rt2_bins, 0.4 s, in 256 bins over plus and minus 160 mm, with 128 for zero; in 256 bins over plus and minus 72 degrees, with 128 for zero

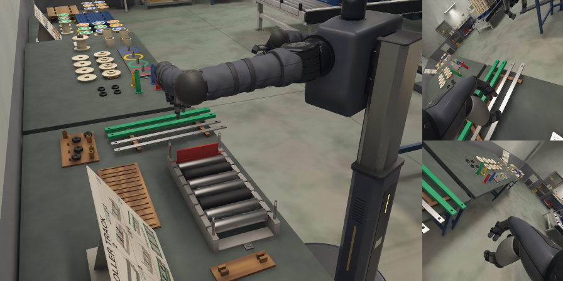R 475 -65 176, 0 0 -100, 99 -16 0, 29, tips 15 25 125, 24 69 126, 6 69 125, -10 40 66, -21 39 59. L 519 315 148, 2 -2 -100, -61 80 -2, 29, tips 15 -25 124, 24 -69 125, 6 -69 126, -10 -40 66, -22 -39 60. Base. Camera -620 1219 830, 64 -60 -49, -69 -73 -2

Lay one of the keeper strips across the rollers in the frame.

0 141 221 109 127 128 116 178 128 128 128 128 128 128 128 128 128 128 128 128 128 128 128 177 208 128 129 129 157 177 128 128 128 128 128 128 128 128 128 128 128 128 128 128 128 128 128 128
